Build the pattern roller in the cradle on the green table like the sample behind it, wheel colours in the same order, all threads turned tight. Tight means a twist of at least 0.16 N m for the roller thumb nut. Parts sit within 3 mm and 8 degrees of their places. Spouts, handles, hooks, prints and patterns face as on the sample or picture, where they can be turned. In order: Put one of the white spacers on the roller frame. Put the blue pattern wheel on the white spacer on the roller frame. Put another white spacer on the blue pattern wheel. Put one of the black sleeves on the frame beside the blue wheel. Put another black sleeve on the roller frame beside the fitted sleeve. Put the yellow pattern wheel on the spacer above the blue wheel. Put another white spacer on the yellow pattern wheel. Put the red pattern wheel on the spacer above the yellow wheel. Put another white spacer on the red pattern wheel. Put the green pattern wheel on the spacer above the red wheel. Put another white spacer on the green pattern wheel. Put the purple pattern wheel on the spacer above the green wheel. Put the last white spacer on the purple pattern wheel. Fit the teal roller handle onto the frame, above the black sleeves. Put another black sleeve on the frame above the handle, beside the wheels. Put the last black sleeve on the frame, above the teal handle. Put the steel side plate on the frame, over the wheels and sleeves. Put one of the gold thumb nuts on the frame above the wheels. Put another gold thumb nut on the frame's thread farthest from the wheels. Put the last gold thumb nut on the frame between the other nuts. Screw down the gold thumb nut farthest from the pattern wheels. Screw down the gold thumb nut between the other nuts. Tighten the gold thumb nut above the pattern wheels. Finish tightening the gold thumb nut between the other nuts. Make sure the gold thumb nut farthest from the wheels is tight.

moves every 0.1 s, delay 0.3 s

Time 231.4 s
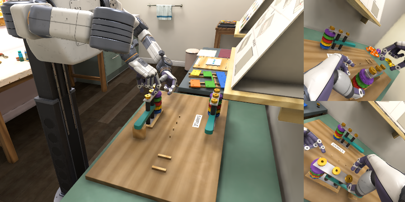C528 R496593455500600500594500466037t515521624i523573625m506573625r490540566l479539560e477522384 L511609488446535423418500558048t515497625i515410625m506457574r490459566l479461560e481555600

L491506488l500500501e496512494
L495504494t500502500
hold
L500500500
hold
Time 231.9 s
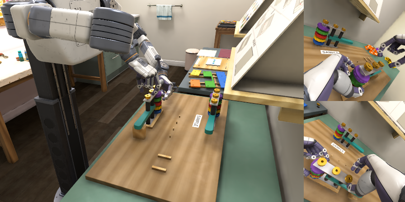C528 R496593455500600500594500466037t515521624i523573625m506573625r490540566l479539560e477522384 L507612481446535424418500558041t515492625i515415626m506457574r490460566l479461559e478563597

hold
Lt500490500i500510500
Li501510500m500500499r500500499l500500499
Lt500498500i500503500r500501500
Lt500498500i500504500r500501500
Lt502480497i502522496m500500498r500500498l501500498
Lt503462490i504539488m500500497r500500497l501500497
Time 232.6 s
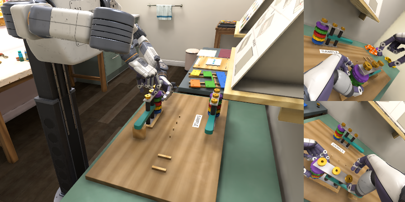C528 R496593455500600500594500465037t515521624i523573625m506573625r490540566l479539560e477522384 L506613480446535424418500558034t515487625i515420626m506457575r490460566l479461560e477564597

Lt504456485i506542483m500500497r500500497
Lt503463489i506536488m500500497r500500497l501500497
Lt502468492i506532491m500500497r500500497
Lt500476495i504524495m500500497r500500497l500499498
Lt500483497i503518497m500500497r500500497l500500498
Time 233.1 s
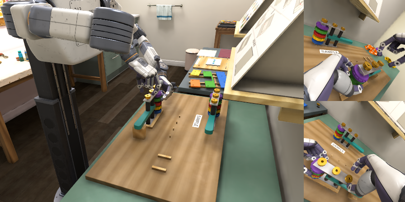C528 R496593455500600500594500466037t515521624i523573625m506573625r490540566l479539560e477522384 L506613480446535424418500558030t515485625i513423625m506457571r490460563l479461557e477564597

Lt500487498i500514498m500500497l500500498
Lt501490499i501511499m500500497r500499497l500499498
R500501500 Lt500493499i500508499
R500507500 L500501500t501494499i501507499m500499499r499498500e496504499
R499513501 L500502500t501492499i501509499m500499500l500500501e494506499
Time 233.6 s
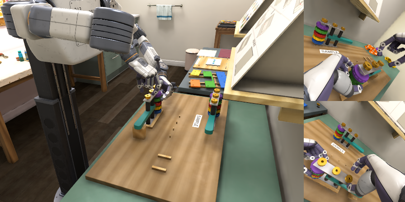C528 R496593455500600500594500466037t515521624i523573625m506573625r490540566l479539560e477522384 L506613480446535424418500558031t515485624i515423626m506456567r490460560l479460554e477564597

R499515501 Lt501487499i502513498r499498500l500499500
R499513500 Lt501481498i502518497m500500499
R500508499 Lt500478497i502521496r500499498l500499499
R500503500 Lm500499498l500500499
R500501500 Lt500481497i501520496
